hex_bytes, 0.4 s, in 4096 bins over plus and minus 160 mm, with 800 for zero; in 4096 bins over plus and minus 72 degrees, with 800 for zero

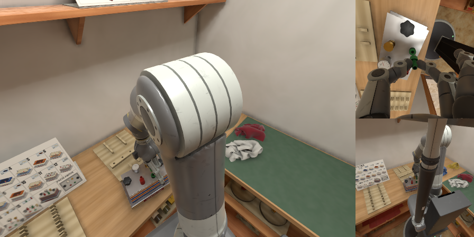R -125 642 393, 6 100 -5, 79 -8 -60, 6, tips 0 -17 175, 30 95 176, 0 13 177, -30 96 176. Base. Head -35 41. Camera 1718, 0 66 75, 100 0 0

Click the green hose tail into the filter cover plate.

8017D2972813802801FFF800800800800800800800800800800800800800800800800800
